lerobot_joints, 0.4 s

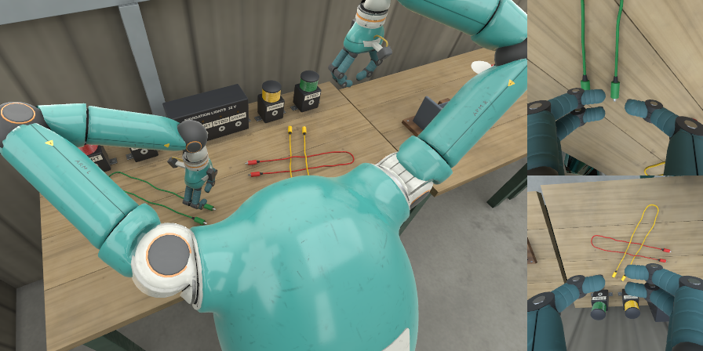R joints 29 130 30 112 139 -101 -46, 327 -294 1150, 0 0 -100, 0 100 0, 22, tips 0 -20 129, 12 19 131, -12 19 131. L joints 132 62 -104 136 -83 65 47, 342 110 878, 0 0 -100, 66 -75 0, 22, tips 0 20 129, 12 -19 130, -12 -19 130. Torso joints 405. Base. Camera -175 189 1614, 55 -28 -79, -42 -91 2
{"right_j1.pos": 29.1, "right_j2.pos": 130.0, "right_j3.pos": 30.1, "right_j4.pos": 111.6, "right_j5.pos": 139.3, "right_j6.pos": -101.1, "right_j7.pos": -45.6, "right_grip.pos": 17, "right_thumb_x.pos": 0.0, "right_thumb_y.pos": -20.1, "right_thumb_z.pos": 129.0, "right_index_x.pos": 11.5, "right_index_y.pos": 18.7, "right_index_z.pos": 130.6, "right_middle_x.pos": -11.5, "right_middle_y.pos": 18.7, "right_middle_z.pos": 130.6, "left_j1.pos": 131.6, "left_j2.pos": 62.1, "left_j3.pos": -103.6, "left_j4.pos": 135.7, "left_j5.pos": -82.6, "left_j6.pos": 64.5, "left_j7.pos": 47.4, "left_grip.pos": 17, "left_thumb_x.pos": 0.0, "left_thumb_y.pos": 19.8, "left_thumb_z.pos": 129.3, "left_index_x.pos": 11.5, "left_index_y.pos": -18.9, "left_index_z.pos": 130.4, "left_middle_x.pos": -11.5, "left_middle_y.pos": -18.9, "left_middle_z.pos": 130.4, "t1.pos": 405.1, "forward.pos": 0.0, "left.pos": 0.0, "turn_left.pos": 0.0}

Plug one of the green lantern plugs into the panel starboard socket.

{"right_j1.pos": 29.2, "right_j2.pos": 130.0, "right_j3.pos": 30.1, "right_j4.pos": 111.6, "right_j5.pos": 139.3, "right_j6.pos": -101.1, "right_j7.pos": -45.6, "right_grip.pos": 17, "right_thumb_x.pos": 0.0, "right_thumb_y.pos": -20.1, "right_thumb_z.pos": 129.1, "right_index_x.pos": 11.5, "right_index_y.pos": 19.2, "right_index_z.pos": 130.2, "right_middle_x.pos": -11.5, "right_middle_y.pos": 19.2, "right_middle_z.pos": 130.2, "left_j1.pos": 128.3, "left_j2.pos": 60.1, "left_j3.pos": -105.2, "left_j4.pos": 135.1, "left_j5.pos": -87.5, "left_j6.pos": 63.0, "left_j7.pos": 49.3, "left_grip.pos": 17, "left_thumb_x.pos": 0.0, "left_thumb_y.pos": 20.0, "left_thumb_z.pos": 128.8, "left_index_x.pos": 11.5, "left_index_y.pos": -18.8, "left_index_z.pos": 130.3, "left_middle_x.pos": -11.5, "left_middle_y.pos": -18.8, "left_middle_z.pos": 130.3, "t1.pos": 405.1, "forward.pos": 0.0, "left.pos": 0.0, "turn_left.pos": 0.0}
